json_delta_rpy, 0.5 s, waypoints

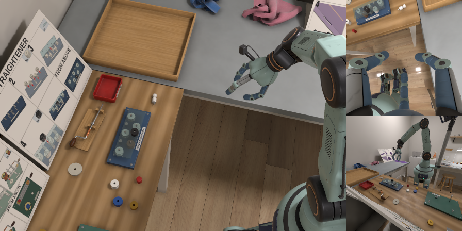R 159 -388 172, 51 -5 -86, -74 -53 -41, 62, tips 0 -46 147, 31 18 147, -31 18 147. Base. Camera 433 430 1242, -5 -55 -83, -100 2 4

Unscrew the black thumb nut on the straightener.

{"arm": {"position": {"x": 86.6, "y": 61.0, "z": -1.4}, "rotation": {"roll": -5.5, "pitch": 8.5, "yaw": -16.8}, "grip": 0.23, "thumb": {"thumb_x": 0.0, "thumb_y": 15.6, "thumb_z": -1.0}, "index": {"index_x": -14.1, "index_y": -8.3, "index_z": -1.9}, "middle": {"middle_x": 13.4, "middle_y": -7.7, "middle_z": -1.9}}}
